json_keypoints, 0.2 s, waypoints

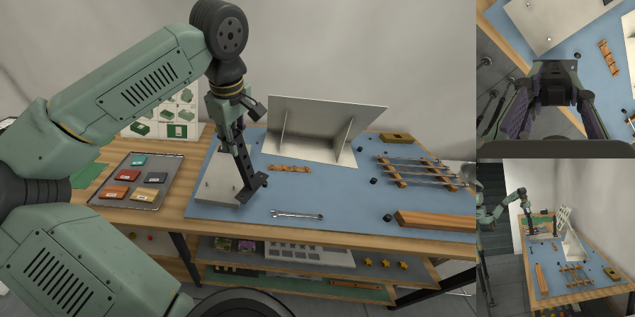R 616 23 284, 20 -8 -98, 76 -62 21, 30. Base. Camera 241 3 556, 75 3 -66, 3 -100 0
{"arm": {"points": [592.3, 32.7, 400.8, 597.2, 38.3, 278.5, 634.8, 7.5, 288.7]}, "base": [0.0, 0.0, 0.000]}

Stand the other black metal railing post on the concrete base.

{"arm": {"points": [590.1, 43.2, 400.5, 608.9, 41.4, 281.6, 622.2, 26.1, 285.7]}, "base": [0.1, -0.2, 0.000]}
